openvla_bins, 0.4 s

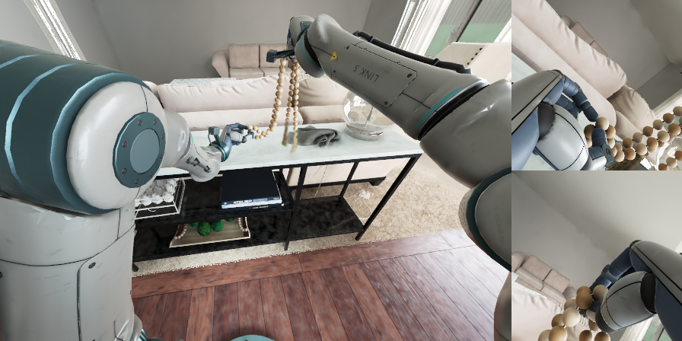R 101 -343 494, -2 -8 100, 1 -100 -8, 0, tips 22 39 122, 21 53 120, 4 52 121, -12 52 118, -26 54 107. L -14 -139 583, 90 -26 35, 44 59 -68, 0, tips 18 -34 104, 18 -60 105, 7 -32 70, -8 -28 64, -17 -31 57. Camera 1151, 0 -78 -63

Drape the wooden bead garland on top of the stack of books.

129 128 128 127 132 124 0 128 128 128 128 128 128 128 128 128 128 128 128 128 128 128 149 124 126 125 129 124 0 128 128 128 128 128 128 128 128 128 128 128 128 128 128 128
